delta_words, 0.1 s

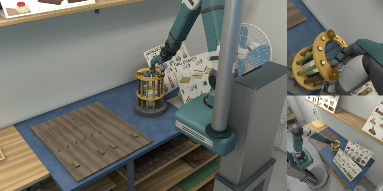R 68 671 1436, 10 99 9, -64 0 77, 44, tips 15 17 125, 21 76 125, 4 77 125. Base. Camera 1764, -1 48 88, 100 2 0

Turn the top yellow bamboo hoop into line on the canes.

R away 1 ccw 1 tipright 1 open 1t500499500i500502500m500500500 B500500500
